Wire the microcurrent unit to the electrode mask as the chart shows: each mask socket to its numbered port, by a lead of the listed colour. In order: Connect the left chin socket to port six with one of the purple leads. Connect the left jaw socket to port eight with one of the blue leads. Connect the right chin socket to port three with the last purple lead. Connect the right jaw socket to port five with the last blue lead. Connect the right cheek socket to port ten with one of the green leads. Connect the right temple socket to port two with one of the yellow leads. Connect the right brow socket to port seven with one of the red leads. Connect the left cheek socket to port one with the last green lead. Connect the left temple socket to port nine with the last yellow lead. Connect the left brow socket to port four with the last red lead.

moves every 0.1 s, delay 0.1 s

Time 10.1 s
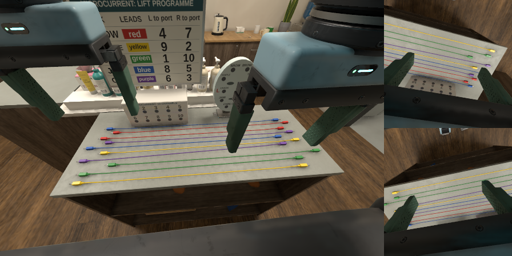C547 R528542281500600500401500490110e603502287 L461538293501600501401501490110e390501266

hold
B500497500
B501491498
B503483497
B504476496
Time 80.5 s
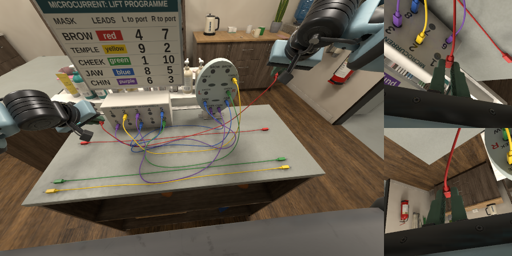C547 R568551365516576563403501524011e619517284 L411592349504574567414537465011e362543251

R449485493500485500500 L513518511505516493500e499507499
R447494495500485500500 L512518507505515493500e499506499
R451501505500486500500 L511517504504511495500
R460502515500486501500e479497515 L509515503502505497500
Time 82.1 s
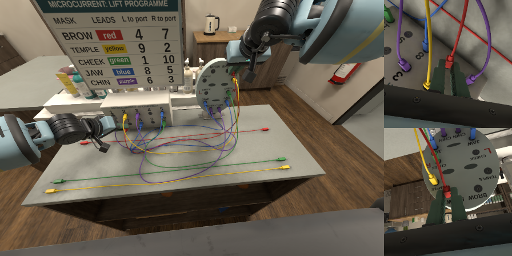C547 R535558373494577564401501489011e603518296 L424612355530567568413549491011e365552257

R499501512 L499501509
R499500511 L498501510
R499500511 L499500510
R500500513 L499499511
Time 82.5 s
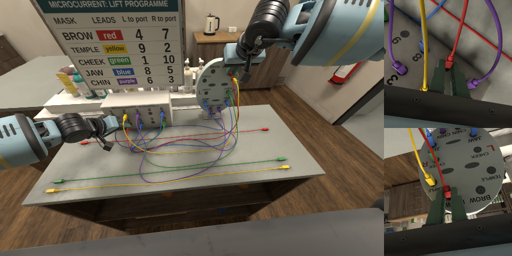C547 R534559377494577564401501489011e601519299 L424613359530567568413549491011e367552261

R499500514 L498499512e505496508
R499500516 L498499513e505496507
R499500514502500501500 Le504499506
L499500511502499500500
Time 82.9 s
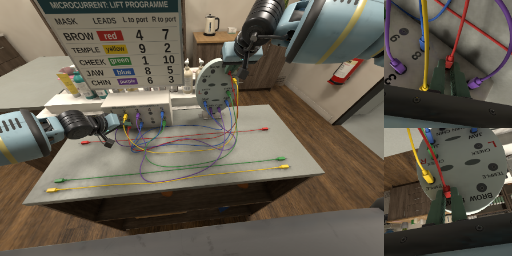C547 R534559381494578562401501489011e598519301 L424613362531568567413548491011e368551264

R500500512
hold
R500500511 L499499506
R500500506 L500500503
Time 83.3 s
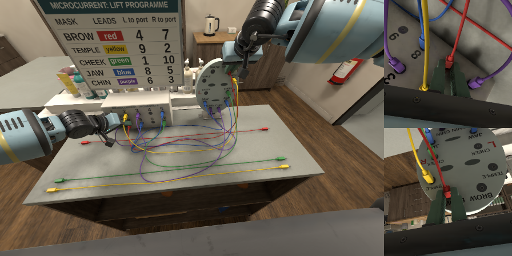C547 R534559381494578562401501489011e599519301 L424613363530567568413548491011e368551264

R501500500 L500500499
R501499499 L500500498
R500499499
R500499499
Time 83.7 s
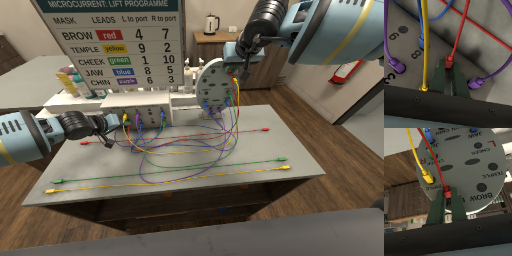C547 R534559379493577564401500489011e600519298 L424613361530566568413549491011e368551261

hold
R500499499500500500510 L500499498500500500510
R500499500 L500500499500500500506
hold
hold
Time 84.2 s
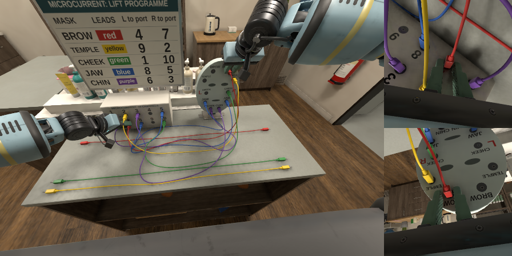C547 R534559379493577564401500489021e600519299 L424613361530566569413549491017e368551261

R501500498 L500500499
R501495493 L499497495
R502489487e504489493 L498493491
R503483480500503500500e507487490 L495489486499497501500
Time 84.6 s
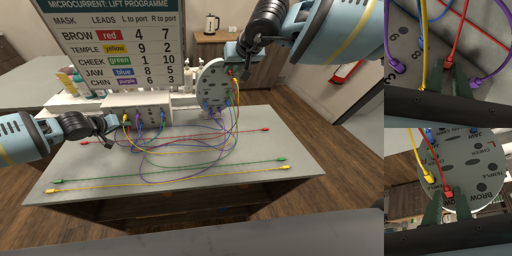C547 R534557377493577564401500489021e602517297 L423612359530566568413549491017e366551259

R505481475500506500500e507488490 L493487483498494502500
R511485470500511500500 L492486482497490503500
R517491468500515499500 L491486480496485503503
R523499468500517500500 L490483480496483504500
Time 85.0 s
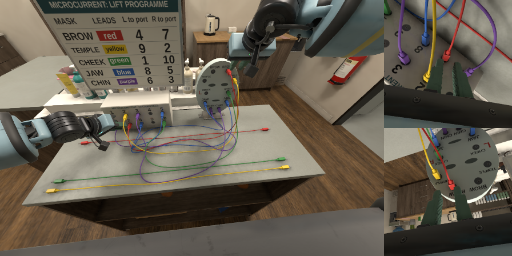C547 R538551366501576565400500501021e606512292 L420607352520570569413545479017e363549254

R527507470500518500500 L490482479495483504500
R529515473499518500500 L489482478495483504500
R529520476499518500500 L488484477495483504500
R529522478500517500500e511504493 L485488476494483504500e499490498
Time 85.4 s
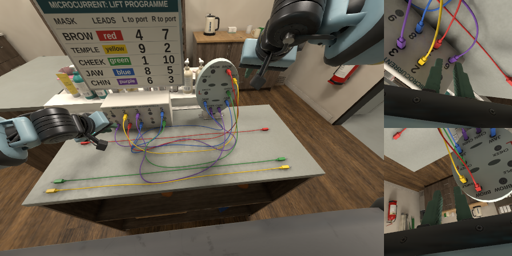C547 R550554353518576562404500527021e612513288 L416599343498575567420539454020e362546252

R529523479500517499500 L482493475494483504500e499491497
R528524479499517500500 L479499475495483504500
R527526479499518500500 L478504475495483504500
R526527480500518500500 L477506475494483504500
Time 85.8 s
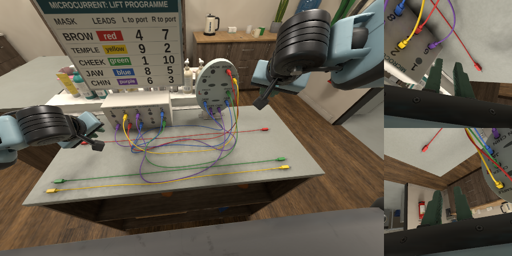C547 R562565344533576556414500551021e616517286 L408597332478579558433531433020e361545250

R525528481500517500500 L477507475494483504500
R523530482499517500500 L478507476495483504500
R521532483499517500500 L478508476495483505500
R519533484500517500500e502512503 L478510476494483505500
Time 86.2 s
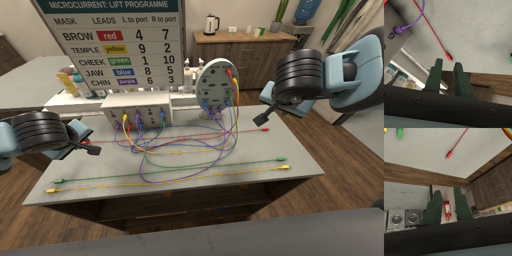C547 R573577336546576545430500572021e619523286 L398600321461581544451521416020e360546248

R519534484500518500500e501512504 L479511476494483504500e499500499
R518534485500517500500 L480511476495483504500
R517535486500517500500 L480511476495483504500
R516537486499517500500 L481513476495483504500
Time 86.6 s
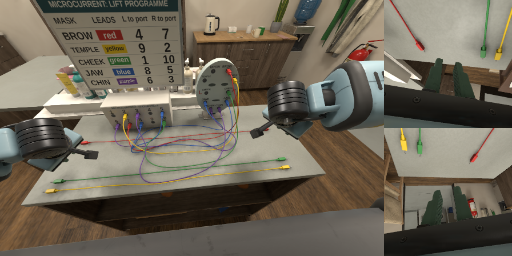C547 R581592329556576532451500587021e620529287 L389604310447581525473512404020e360546247

R515536487499517500500 L482513478495483504500
R514532487500517500500 L485512481495483504500
R512528488500517500500 L487510484495484504500
R509522491500515500500 L491507487496486504500
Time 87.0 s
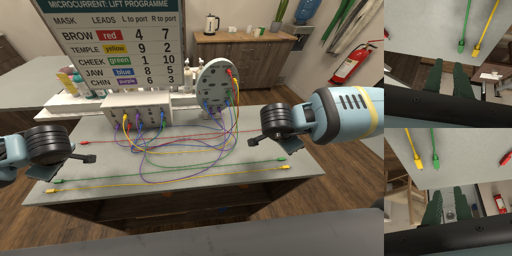C547 R588607323563576516475500597021e620536289 L382610301438579504498504400020e360549247

R506515494500511500500 L494505491496489503500
R503507497500506500500 L497502496498494501500
hold
L500500499
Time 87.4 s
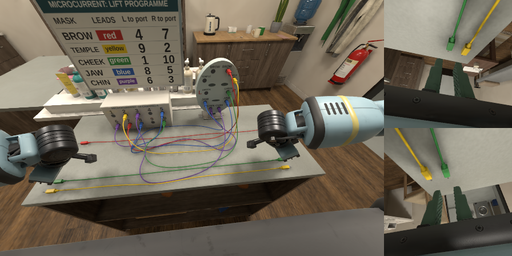C547 R590612321565576507489500599021e620539290 L379611298436577493511500401020e361550249

hold
R500502500e500497500 L500502500
R501512501500499501500e499502501 L497512501
R502522503e498508503 L496523501500499500500
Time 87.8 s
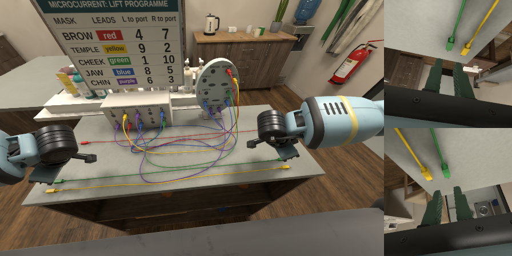C547 R590613321564576507489500599021e619539291 L379612298436577493511500401020e361550249

R502525502500499501500e497510504 L497524501
R500519501e498508503 L499518501e503504505
R500511500 L500511500
hold
